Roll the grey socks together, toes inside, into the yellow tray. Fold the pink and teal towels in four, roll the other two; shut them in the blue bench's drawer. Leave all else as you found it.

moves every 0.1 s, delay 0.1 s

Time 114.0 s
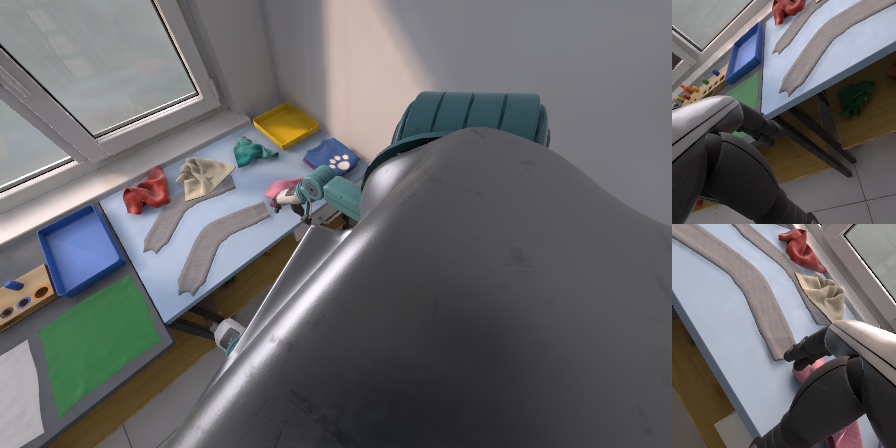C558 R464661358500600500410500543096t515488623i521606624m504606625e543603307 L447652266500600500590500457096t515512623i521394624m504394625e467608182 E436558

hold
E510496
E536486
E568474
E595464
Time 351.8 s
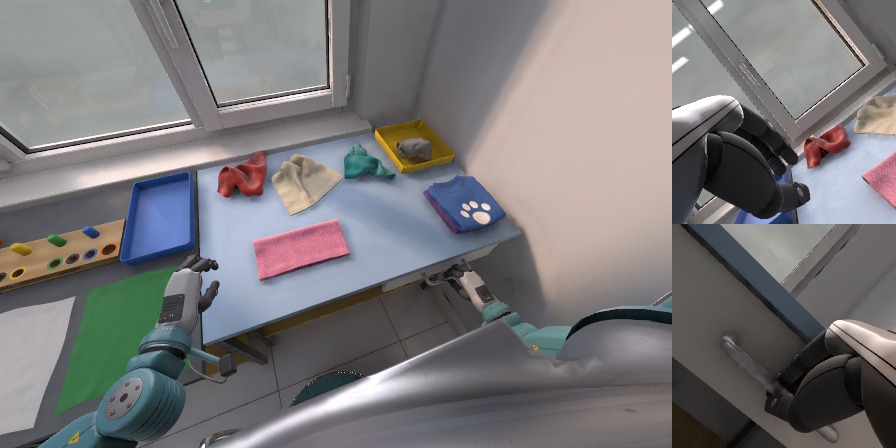C554 R582668323477575562474433570000t515541623i520551624m505549623e614582259 L436613299496577564518563425020t515471624i521436625m504436625e389587198 E480554

R502497493
R503497492
R503497492
R503497493
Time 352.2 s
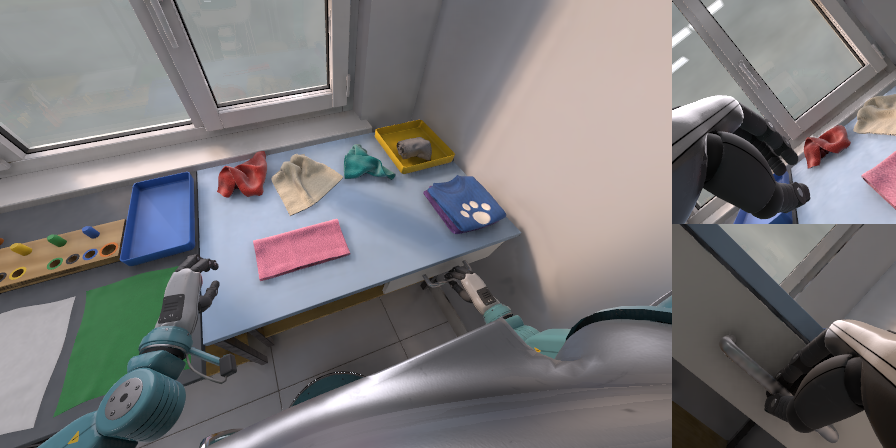C554 R583668321477575563474433570000t515541623i520551624m505549623e614581258 L436613299496577564518563425020t515471624i521436625m504436625e389587198 E480554

R503497493
R503497493
R503497492
R503497492
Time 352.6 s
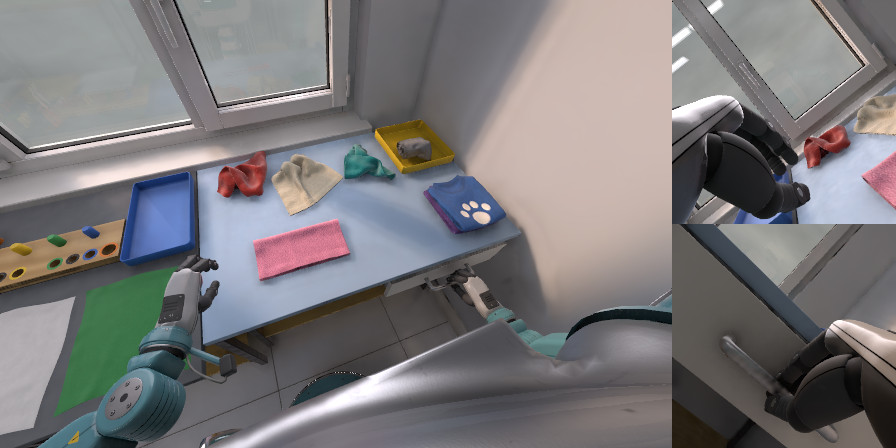C554 R584668319477575563474433570000t515541623i520551624m505549623e615581257 L436613299496577564518563425020t515471624i521436625m504436625e389587198 E480554

R503497492
R503497493
R502497495
hold
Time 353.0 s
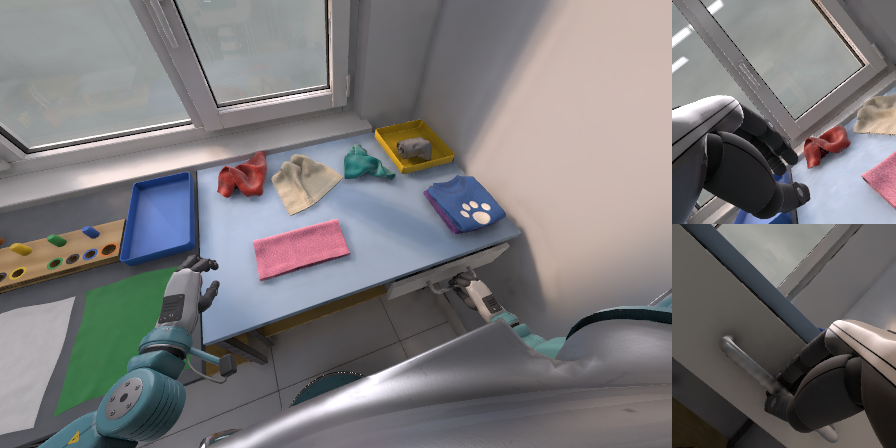C554 R585668316477575563474433570000t515541623i520551624m505549623e615581256 L436613299496577564518563425020t515471624i521436625m504436625e389587198 E480554

hold
R502497495
R504497490499500499500
R506498485498500499500
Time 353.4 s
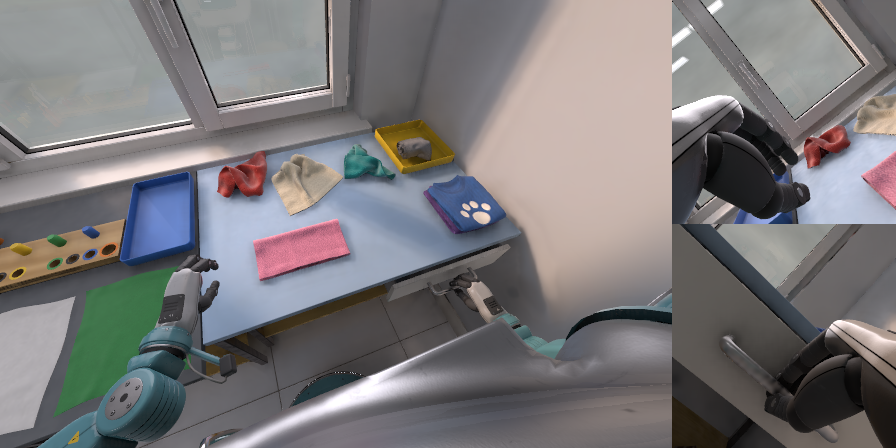C554 R585668315477574563474433570000t515541623i520551624m505549623e615580256 L436613298496577564518563425020t515471624i521436625m504436625e389587198 E480554

R507498481497500499500
R508498479496500498500
R508498479496500498500
R508498479497500499500
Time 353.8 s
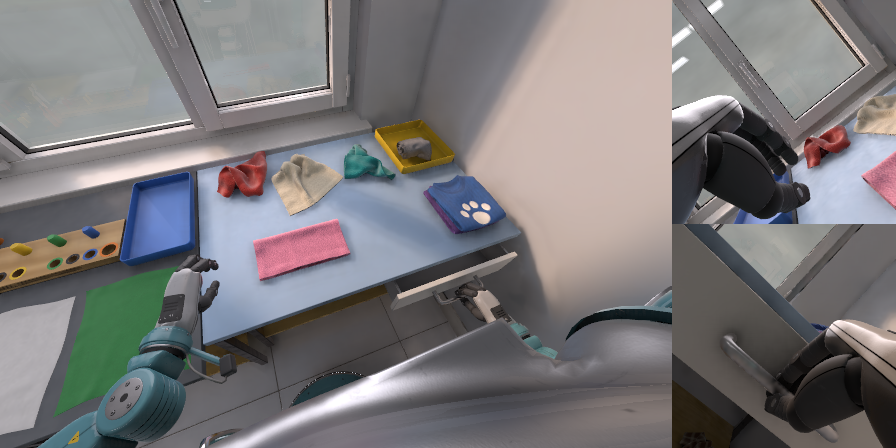C554 R588668308478578559473437573000t516542623i520552624m505549623e617578254 L436613299496577564518563425020t515471624i521436625m504436625e389587198 E480554

R508498479497500499500
R508498479496500498500
R508499479496500498500
R508499479497500499500
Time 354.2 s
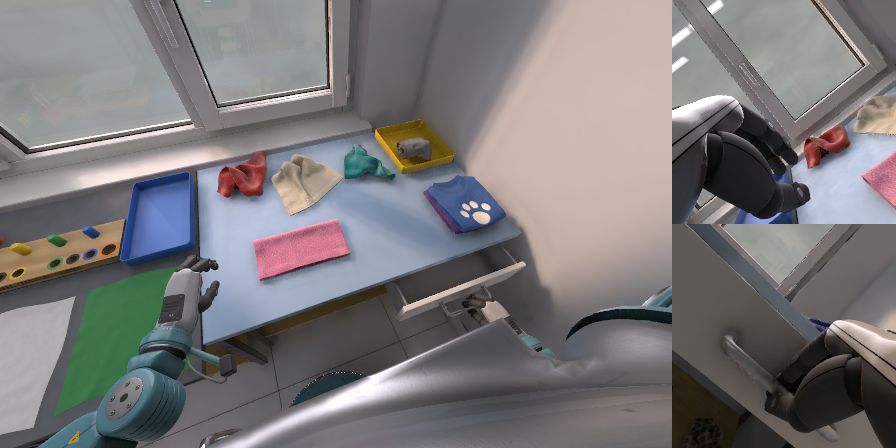C554 R590668301480580556473441576000t516542623i520551624m505549623e619575253 L436613299496577564518563425020t515471624i521436625m504436625e389587198 E480554

R508498479497500499500
R508498478496500498500
R508498478496500498500
R508498478497499499500
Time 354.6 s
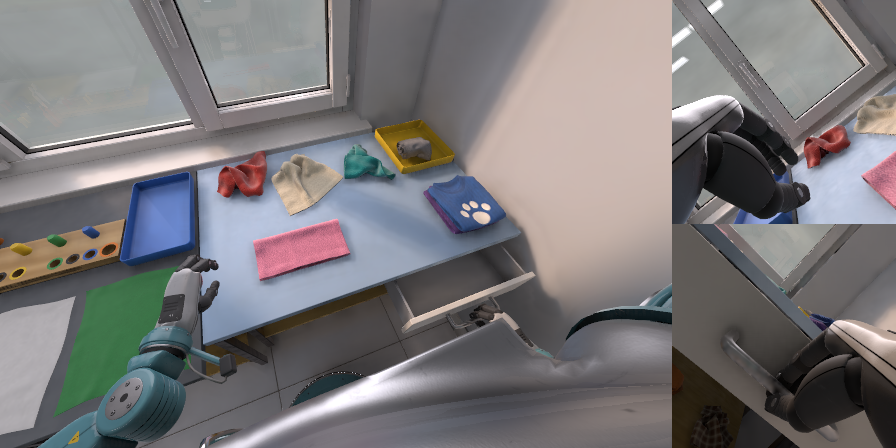C554 R593668292481584552472445579000t516542623i520552624m505549623e621573251 L436613299496577564518563425020t515471624i521436625m504436625e389587198 E480554

R508498479497499499500
R508498479497500498500
R508498478497500498500
R508498478496500499500
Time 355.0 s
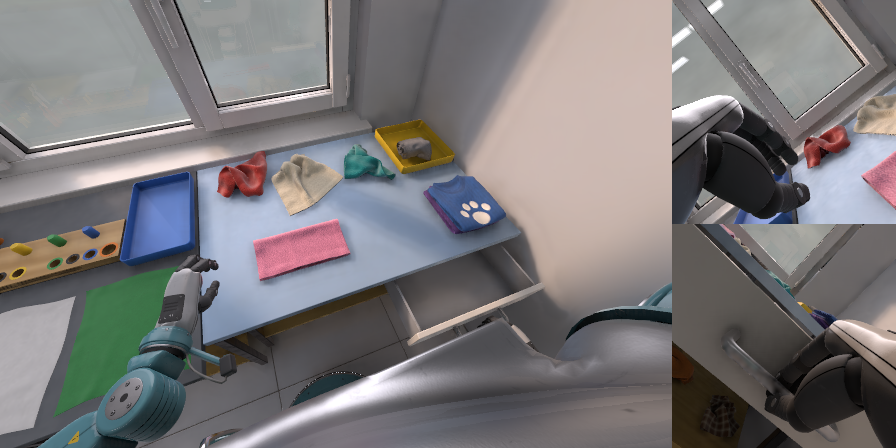C554 R596668284483586548470449580000t516542623i520551624m505549623e622571249 L436613299496577564518563425020t515471624i521436625m504436625e389587198 E480554

R508498479496500499500
R507498482t501524489m499496498
R505498486498500499500
R503498492
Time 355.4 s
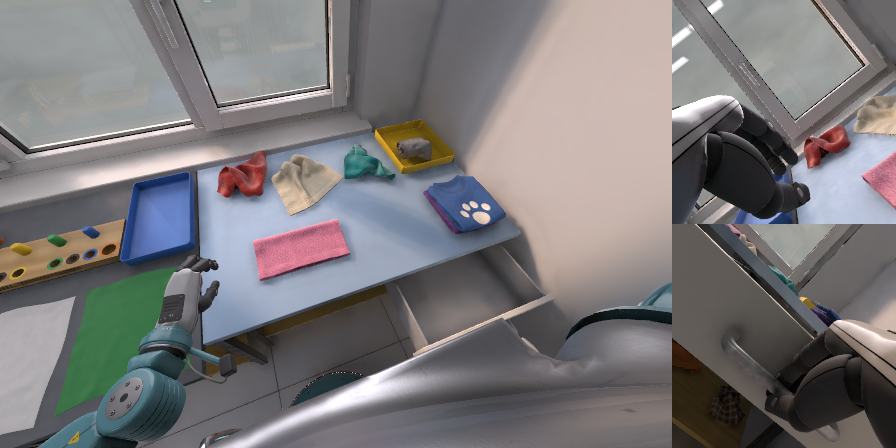C554 R599668277483588545470452582000t515542623i520552624m504549623e622569247 L436613299496577564518563425020t515471624i521436625m504436625e389587199 E480554

hold
hold
R503498494499500499500
R504498490i499482492m501496499
R505498488498500499500
